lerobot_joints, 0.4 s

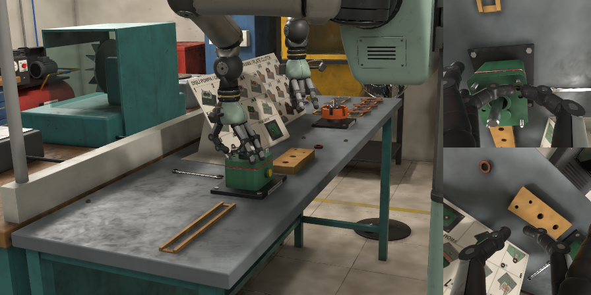R joints 111 74 -118 122 -80 1 8, 406 -381 171, 0 0 -100, -64 77 1, 17, tips 0 -19 145, 23 102 129, 0 16 147, -23 102 130. L joints 95 9 -113 98 -68 1 -10, 464 0 103, 1 1 -100, 99 -15 1, 7, tips 0 15 129, 23 -82 143, 0 -10 131, -23 -84 143. Torso joints 838. Base. Camera -183 1358 511, 43 -87 -25, -90 -44 -4
{"right_j1.pos": 110.7, "right_j2.pos": 73.7, "right_j3.pos": -118.3, "right_j4.pos": 122.3, "right_j5.pos": -79.8, "right_j6.pos": 0.5, "right_j7.pos": 7.6, "right_grip.pos": 14, "right_thumb_x.pos": 0.0, "right_thumb_y.pos": -18.7, "right_thumb_z.pos": 145.1, "right_index_x.pos": 23.0, "right_index_y.pos": 102.3, "right_index_z.pos": 129.3, "right_middle_x.pos": 0.0, "right_middle_y.pos": 16.5, "right_middle_z.pos": 146.8, "right_ring_x.pos": -23.0, "right_ring_y.pos": 102.3, "right_ring_z.pos": 129.5, "left_j1.pos": 95.0, "left_j2.pos": 8.6, "left_j3.pos": -112.6, "left_j4.pos": 98.4, "left_j5.pos": -67.8, "left_j6.pos": 1.1, "left_j7.pos": -9.6, "left_grip.pos": 6, "left_thumb_x.pos": 0.0, "left_thumb_y.pos": 14.6, "left_thumb_z.pos": 128.9, "left_index_x.pos": 23.0, "left_index_y.pos": -82.0, "left_index_z.pos": 142.9, "left_middle_x.pos": 0.0, "left_middle_y.pos": -10.1, "left_middle_z.pos": 130.6, "left_ring_x.pos": -23.0, "left_ring_y.pos": -83.5, "left_ring_z.pos": 142.9, "t1.pos": 838.0, "forward.pos": 0.0, "left.pos": 0.0, "turn_left.pos": 0.0}

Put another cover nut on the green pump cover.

{"right_j1.pos": 110.7, "right_j2.pos": 73.7, "right_j3.pos": -118.4, "right_j4.pos": 122.2, "right_j5.pos": -79.7, "right_j6.pos": 0.5, "right_j7.pos": 7.5, "right_grip.pos": 14, "right_thumb_x.pos": 0.0, "right_thumb_y.pos": -19.2, "right_thumb_z.pos": 145.1, "right_index_x.pos": 23.0, "right_index_y.pos": 102.4, "right_index_z.pos": 129.2, "right_middle_x.pos": 0.0, "right_middle_y.pos": 17.3, "right_middle_z.pos": 146.8, "right_ring_x.pos": -23.0, "right_ring_y.pos": 101.6, "right_ring_z.pos": 129.7, "left_j1.pos": 94.3, "left_j2.pos": 8.4, "left_j3.pos": -113.1, "left_j4.pos": 97.8, "left_j5.pos": -67.4, "left_j6.pos": 0.7, "left_j7.pos": -10.0, "left_grip.pos": 0, "left_thumb_x.pos": 0.0, "left_thumb_y.pos": 12.5, "left_thumb_z.pos": 126.9, "left_index_x.pos": 23.0, "left_index_y.pos": -81.7, "left_index_z.pos": 143.1, "left_middle_x.pos": 0.0, "left_middle_y.pos": -6.1, "left_middle_z.pos": 127.5, "left_ring_x.pos": -23.0, "left_ring_y.pos": -83.4, "left_ring_z.pos": 143.0, "t1.pos": 838.0, "forward.pos": 0.0, "left.pos": 0.1, "turn_left.pos": 0.0}
